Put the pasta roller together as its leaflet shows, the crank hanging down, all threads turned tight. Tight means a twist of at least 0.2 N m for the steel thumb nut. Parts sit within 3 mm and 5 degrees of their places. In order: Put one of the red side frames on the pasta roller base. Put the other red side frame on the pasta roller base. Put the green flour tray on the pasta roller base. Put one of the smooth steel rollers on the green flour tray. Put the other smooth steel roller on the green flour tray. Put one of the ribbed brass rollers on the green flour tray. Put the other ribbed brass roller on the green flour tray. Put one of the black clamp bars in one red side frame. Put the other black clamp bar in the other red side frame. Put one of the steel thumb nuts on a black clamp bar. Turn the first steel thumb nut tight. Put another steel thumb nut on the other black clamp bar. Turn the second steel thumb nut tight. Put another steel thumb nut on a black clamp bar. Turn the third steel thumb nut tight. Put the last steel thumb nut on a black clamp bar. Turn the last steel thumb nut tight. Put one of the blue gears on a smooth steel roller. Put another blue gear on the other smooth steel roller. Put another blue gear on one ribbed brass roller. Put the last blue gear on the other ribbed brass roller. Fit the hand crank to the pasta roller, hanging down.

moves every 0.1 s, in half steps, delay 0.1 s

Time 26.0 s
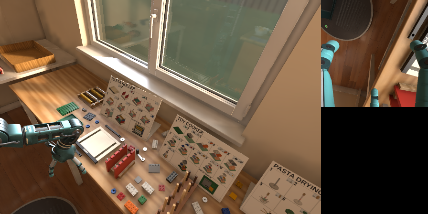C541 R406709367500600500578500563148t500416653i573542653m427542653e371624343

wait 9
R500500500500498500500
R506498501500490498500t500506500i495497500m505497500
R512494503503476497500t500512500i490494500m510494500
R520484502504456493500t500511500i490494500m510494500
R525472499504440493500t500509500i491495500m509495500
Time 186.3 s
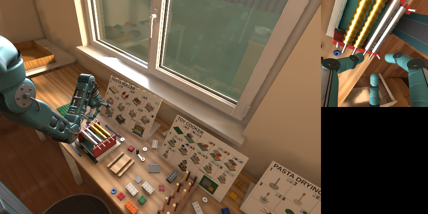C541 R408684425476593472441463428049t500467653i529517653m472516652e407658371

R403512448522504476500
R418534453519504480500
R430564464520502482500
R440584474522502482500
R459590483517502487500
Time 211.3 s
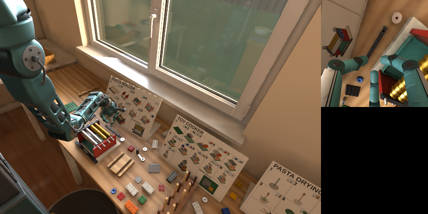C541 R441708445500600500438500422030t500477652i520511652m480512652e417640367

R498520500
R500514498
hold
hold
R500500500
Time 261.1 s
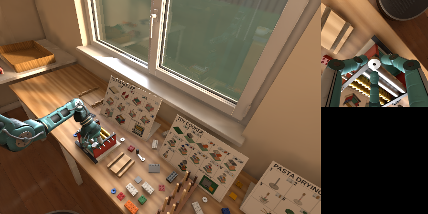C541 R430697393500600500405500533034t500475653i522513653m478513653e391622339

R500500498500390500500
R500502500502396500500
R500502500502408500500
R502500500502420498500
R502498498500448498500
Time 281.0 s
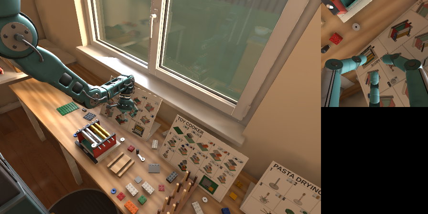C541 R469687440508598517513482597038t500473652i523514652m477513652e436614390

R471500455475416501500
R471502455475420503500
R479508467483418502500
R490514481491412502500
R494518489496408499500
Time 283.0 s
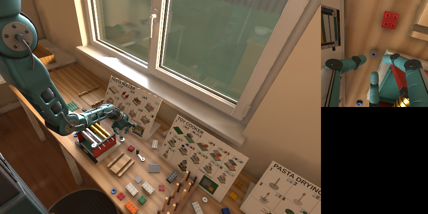C541 R461715427500600500422500438038t500473652i523514652m477513652e420626365

R503550505
R502546502
R500536500
R500524500
R500512500
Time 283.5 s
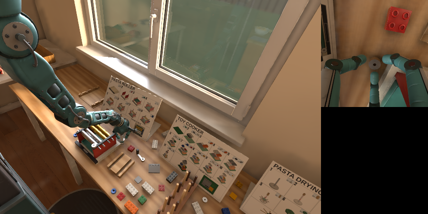C541 R461726428500600500422500438038t500473652i523514652m477513652e425623374

hold
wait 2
Rt500502500i498499500m502499500
Rt500504500i496497500m504498500
Rt500504500
Rt500504500i496497500m504498500
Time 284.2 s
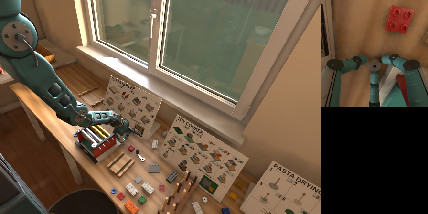C541 R461727427500600500422500438031t500476652i520512653m479512652e425623374

Rt500504500i496497500m504498500
Rt500504500i496497500m504498500
Rt500504500i495497500m504498500
Rt500504500i498499500m502499500
Rt500501500i497498499m502499499
Rt500505497i492495495m508496496
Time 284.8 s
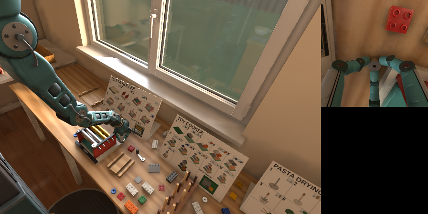C541 R461727427500600500422500438022t500481653i517510653m483510653e425623374

Rt500509495i487492492m513493493
Rt500510495i485492492m514492493
R500498500
R500486500
R500472500500498500500
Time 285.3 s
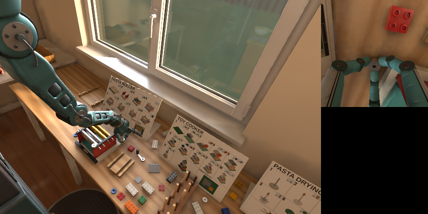C541 R461726427500600500422500438020t500482652i515509652m484509652e425623374

R499458504500496500500i487492493
R498446510500492500500
R496430520500488500500
R494416527500484500500
R493406533500482500500
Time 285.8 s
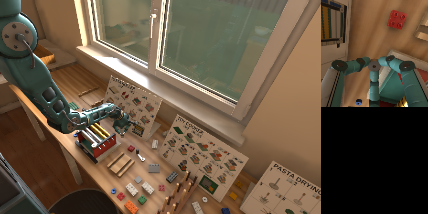C541 R461711431500600500426500433020t500482652i515509652m484509652e421626366

R494404538500482500500
R492410535500482502500
R493420533500482502500
R496440526500486500500
R498460518500492500500
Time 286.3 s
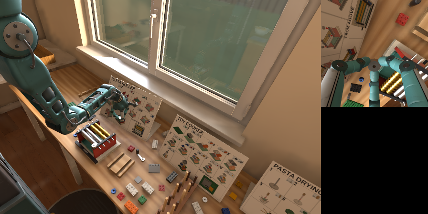C541 R459687440500600501439500420020t500482652i515509652m484509652e420626366

R500478508500494500500
R499490504
R500496500
hold
hold
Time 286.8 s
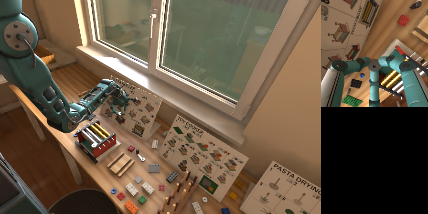C541 R458683441500600500442500419020t500482652i515509652m484509652e420625367

hold
B498500505
B493500518
R498500500 B487500537
B482499552
R494496499 B478499561
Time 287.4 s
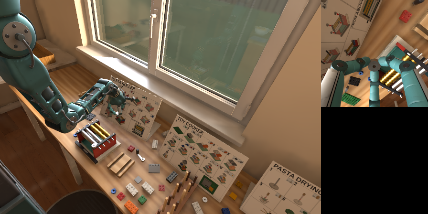C541 R452684442500600500446500416020t500482652i515509652m484509652e417625365

B478499561
B480499553
B486499540
R504502501 B492500520
hold
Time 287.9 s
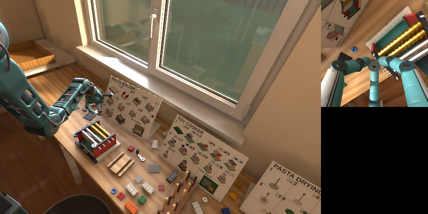C541 R422683441500600501464501407020t500482652i515509652m484509652e405625360

R505502503
hold
R500500500
hold
hold
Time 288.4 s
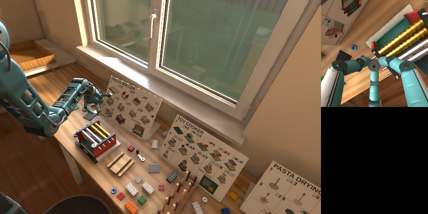C541 R422684441500600500465500406020t500482652i515509652m484509652e404625359

hold
hold
R500502500
R500512500e500512500
R500526500e500528500
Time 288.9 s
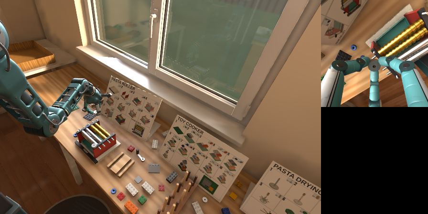C541 R421684441500600501465501406020t500482652i515509652m484509652e404626359

R500534500e500538500
R500530500e500534500
R500520500e500520500
R500506500
hold
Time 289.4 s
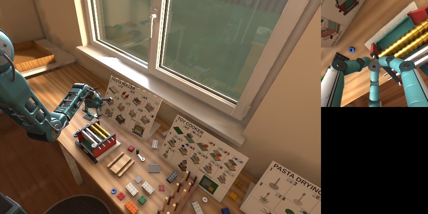C541 R421691441500600500465500406020t500482652i515509652m484509652e404633359

hold
hold
hold
R500504500
R500508500
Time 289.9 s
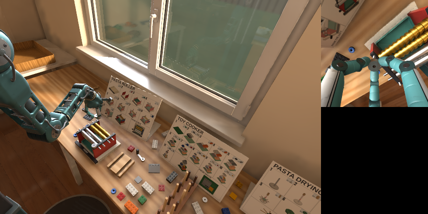C541 R421691441500600501465501406020t500482652i515509652m484509652e404633359

R500510500
R500510500
R498510502
R498510502i488492493m512492493
R500510500
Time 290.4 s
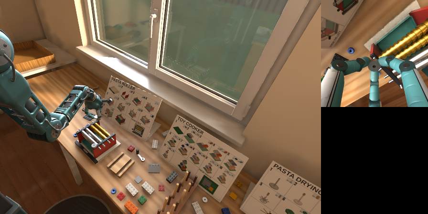C541 R421694441500600500465500406020t500482652i515509652m484509652e404633359

R500510500
R500510500
R500510500
R500510500t500510496i488492494m512492494
R500510500
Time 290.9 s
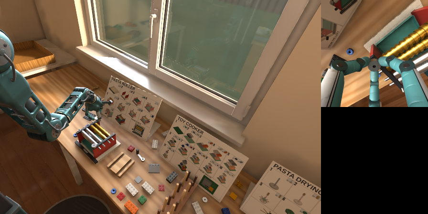C541 R421697441500600500465500406020t500482652i515509652m484509652e404633359

R500508500
R500504500i488491493m512492493
hold
hold
R500502500498530502500t500511495i486491493m514491493
R500502500498562502500i485490492m515490492
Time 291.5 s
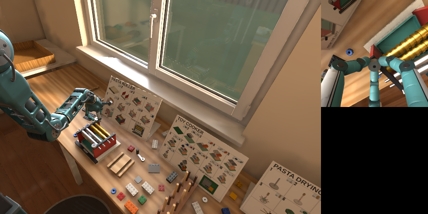C541 R421698441500600501465501406020t500482652i515509652m484509652e404633360

R498502500498586500500t500512494i485490492m515490492
R498502500498600500500i485490491m515490491
R498502500500608500500i485490492m514490492
R498502500500610500500i485490492m514490492
R498502500498610500500i486490492m514490492
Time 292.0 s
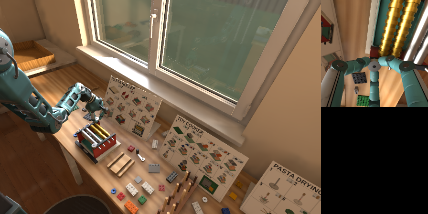C541 R421698441499600500408499460019t500482652i515509652m484509652e403630369

R498502502498612500500i486490492m514490492
R498502502498612502500i486490492m515490492
R498502500498612502500i486490492m514490492
R498502500498612500500i486490492m514490492
R500502500498612500500i486490492m514490492
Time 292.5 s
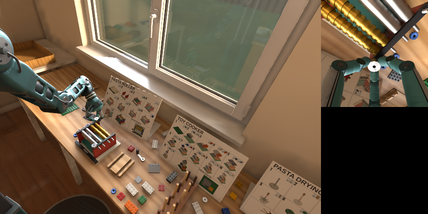C541 R421698441500600500426500567019t500482652i515509652m484509652e405618392

R500502502500610502500i486490492m515490492
R498502502500610502500i486490492m514490492
R500502500500612500500i486490492m514490492
R500502500500612500500i486490492m515490492
R500502500500612502500i486490492m515490492
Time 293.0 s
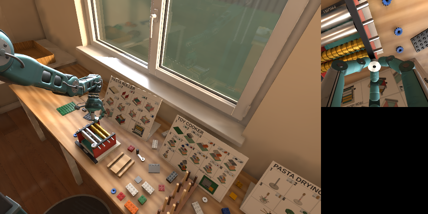C541 R421698442500600500520500598019t500482651i515509652m484509652e414610401

R502502500500612502500i486490492m515490492
R502502500500612500500i486490492m515490492
R500502500502612500500i486490492m514490492
R500502500502612500500i486490492m515490492
R502502500500612500500i485490492m515490492
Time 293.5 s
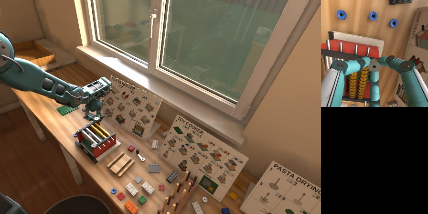C541 R421698441500600499595501532019t500482651i515509652m484509652e417621386

R502502500500612498500i485490492m515490492
R500500502502612498500i486490492m515490492
R500500500502612498500i486490492m515490492
R502502500502612498500i485490492m515490492
R500500500502612498500i485490492m514490492
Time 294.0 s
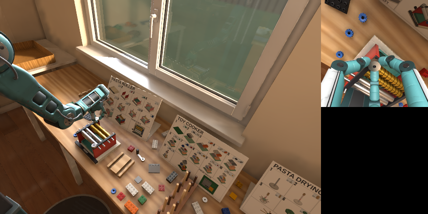C541 R421698441499600499576500435019t500482651i515509652m484509652e411630368

R500500500500608498500i485490492m514490492
R500500500500596498500i485490491m514490491
R500500500503580497500i485490491m514490491
R500500502503550497500i485490491m514490491
Ri485490492m514490492
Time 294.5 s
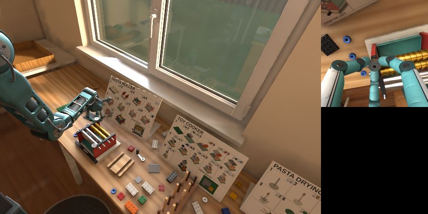C541 R421698441498600499504499400019t500482651i515509652m485509652e406632360

Ri485490492m514490492
Ri485490492m514490492
Rt500510495i487491493m512492493
R502500500500500498500t500504498i494496497m505496497
R502500500500496498500t500499500i501500500m499500500
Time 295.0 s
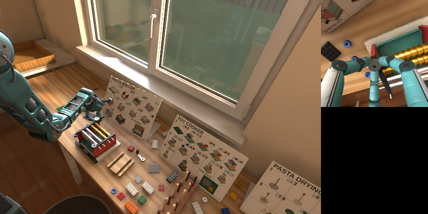C541 R421698441499600500496500400019t500482651i515509652m484509652e406633360

R500500500500468498500t500499500
R500500500500434498500t500498500i501501500m499501500
R502500500500410500500t500498500i502501500m498501500
R502500502498396500500t500497500i503502500m497502500
R502500502500388500500
